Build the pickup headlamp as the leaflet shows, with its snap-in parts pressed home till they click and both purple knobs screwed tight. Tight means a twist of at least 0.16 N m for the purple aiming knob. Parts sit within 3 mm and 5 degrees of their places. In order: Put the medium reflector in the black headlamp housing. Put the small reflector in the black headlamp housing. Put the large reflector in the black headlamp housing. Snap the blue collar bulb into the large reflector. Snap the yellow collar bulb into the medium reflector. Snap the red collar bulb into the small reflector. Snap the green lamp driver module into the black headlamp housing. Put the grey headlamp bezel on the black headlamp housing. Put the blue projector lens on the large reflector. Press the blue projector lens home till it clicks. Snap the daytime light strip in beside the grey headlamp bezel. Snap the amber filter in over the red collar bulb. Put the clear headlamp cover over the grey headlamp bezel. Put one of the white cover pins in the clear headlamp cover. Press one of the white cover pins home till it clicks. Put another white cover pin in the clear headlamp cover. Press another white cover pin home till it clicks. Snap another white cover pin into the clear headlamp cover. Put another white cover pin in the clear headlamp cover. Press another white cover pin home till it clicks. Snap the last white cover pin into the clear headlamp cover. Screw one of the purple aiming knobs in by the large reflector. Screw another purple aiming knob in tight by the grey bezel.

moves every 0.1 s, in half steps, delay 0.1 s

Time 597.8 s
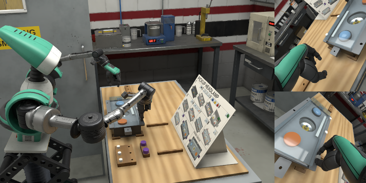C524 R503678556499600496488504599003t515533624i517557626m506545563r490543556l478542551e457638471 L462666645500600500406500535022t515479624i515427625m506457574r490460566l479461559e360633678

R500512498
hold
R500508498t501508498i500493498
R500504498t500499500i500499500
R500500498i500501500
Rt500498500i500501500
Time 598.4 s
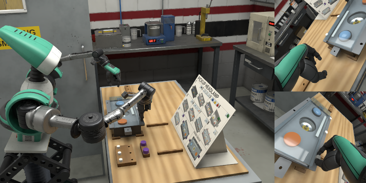C524 R503678556499600495488504599005t515531624i516558626m506545563r490543556l478542551e457638471 L462667645500600500406500535022t515479624i515427625m506457574r490460566l479461559e360633678

R500498500t500498500i500502500
R500490500t500497500i500502500
R499472494t500496500i499508499m500499504r500498504l501498502
R494452485t500498500i499507499l501498503e496476489
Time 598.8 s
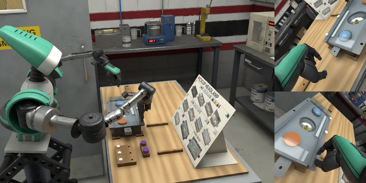C524 R503676556499600495488505599009t515529624i517560626m506545563r490543556l478542551e457637471 L462666645500600500406500535022t515479624i515427625m506457574r490460566l479461559e360633678

R485450459m500499508r500498507l501498506e486476465
R472462426i499501500m500500505r500500504e470488436
R464482403502500500500m500501504r500500504e455502415
R461494394m500500502l500500502e444506409
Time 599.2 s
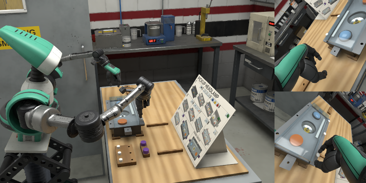C524 R500668545499600495488504599013t514527624i515567625m506544570r490541562l479539557e452634459 L462666645500600500406500535022t515479624i515427625m506457574r490460566l479461559e360632678

R461502392502500500500m500500502r500500502l500500502e439508415
R463506394502500500500m500500502r500500502e432508420
R463510394m500500502e429504427
R461514394502498500500m500500502r500499501l500500501
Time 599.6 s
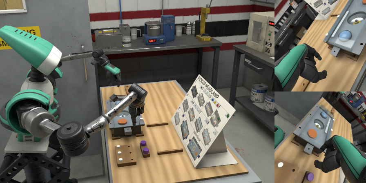C524 R492668524499600498488502599013t515527624i515567625m506544572r490541565l479539559e438635443 L462666645500600500406500535022t515479624i515427625m506457574r490460566l479461559e360632678

R461518394r500499501
R463522394500500500500
R465528397500500500500
R464538401
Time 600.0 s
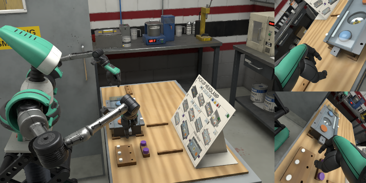C524 R484672503500600499488501599013t515527624i515566625m506543574r490540566l479539560e422636431 L462667645500600500406500535022t515479624i515427625m506457574r490460566l479461559e360632678

R471548420502500500500
R481556446
R491552472
R498542489
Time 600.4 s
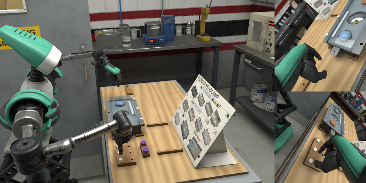C524 R479680489500600501488500599013t515527624i515566625m506543574r490540566l479539560e412636427 L462666645500600500406500535022t515479624i515427625m506457574r490460566l479461559e360632678

R500530498
R500522500
R500518500
R500512500
